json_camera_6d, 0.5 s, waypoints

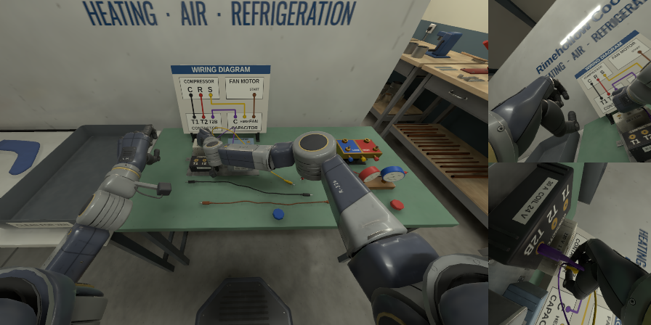R -138 -113 753, 31 -36 88, -95 -20 25, 1, tips 16 34 106, 19 56 109, 7 45 65, -10 42 57, -22 42 52. L -270 -58 505, -4 -21 98, 2 98 21, 16, tips 17 -25 106, 17 -68 108, 6 -44 74, -10 -40 66, -21 -39 60. Base. Camera 569, 0 -67 -74
{"right": {"position": [-0.138, -0.113, 0.753], "rotation": [-0.085, 0.912, 0.401, -0.946, -0.200, 0.254], "gripper": 0.001, "thumb": [0.016, 0.034, 0.106], "index": [0.019, 0.056, 0.109], "middle": [0.007, 0.045, 0.065], "ring": [-0.010, 0.042, 0.057], "little": [-0.022, 0.042, 0.052]}, "left": {"position": [-0.270, -0.058, 0.505], "rotation": [0.999, -0.025, 0.031, 0.018, 0.977, 0.214], "gripper": 0.016, "thumb": [0.017, -0.025, 0.106], "index": [0.017, -0.068, 0.108], "middle": [0.006, -0.044, 0.074], "ring": [-0.010, -0.040, 0.066], "little": [-0.021, -0.039, 0.060]}, "base": [0.000, 0.000, 0.000]}

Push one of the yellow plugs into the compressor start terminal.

{"right": {"position": [-0.140, -0.119, 0.749], "rotation": [-0.084, 0.913, 0.399, -0.946, -0.198, 0.255], "gripper": 0.000, "thumb": [0.018, 0.042, 0.103], "index": [0.021, 0.047, 0.104], "middle": [0.007, 0.045, 0.063], "ring": [-0.010, 0.042, 0.057], "little": [-0.022, 0.042, 0.051]}, "left": {"position": [-0.270, -0.059, 0.505], "rotation": [0.999, -0.024, 0.032, 0.017, 0.977, 0.214], "gripper": 0.016, "thumb": [0.017, -0.025, 0.106], "index": [0.017, -0.068, 0.108], "middle": [0.006, -0.044, 0.074], "ring": [-0.010, -0.040, 0.066], "little": [-0.021, -0.039, 0.060]}, "base": [0.000, 0.000, 0.000]}
